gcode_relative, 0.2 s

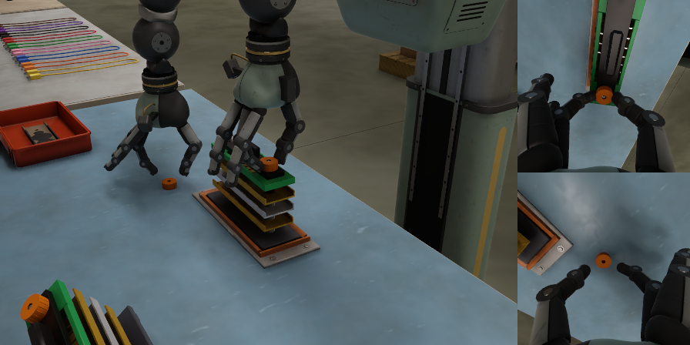R 496 -115 40, 1 1 -100, 81 -59 0, 39, tips 0 -30 145, 23 101 131, 0 27 146, -23 102 129. L 428 129 138, 0 0 -100, -100 -8 0, 20, tips 0 20 144, 23 -79 145, 0 -17 146, -23 -78 145. Base. Camera 813 776 488, -44 -78 -45, -87 50 -1

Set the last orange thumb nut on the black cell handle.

T1 G91 G1 X0.0 Y0.0 Z0.0 A0.0 B0.0 C0.0 S39.2
T2 G91 G1 X-0.3 Y-0.3 Z0.1 A0.0 B0.0 C0.4 S20.8
T2 M100 (thumb) 0.0 8.6 2.5
T2 M100 (index) 0.0 -1.2 0.2
T2 M100 (middle) 0.0 -13.1 4.6
